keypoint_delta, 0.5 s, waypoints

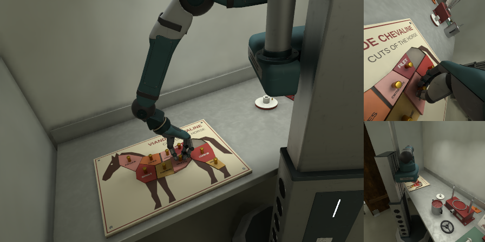R -90 597 636, -8 96 -25, 93 16 32, 10, tips 15 33 124, 24 56 124, 7 61 125. Base. Camera 637, -8 57 82, 99 14 0

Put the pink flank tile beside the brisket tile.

R501479501493498498508501503t500497500i500508501m500502500 B500500500
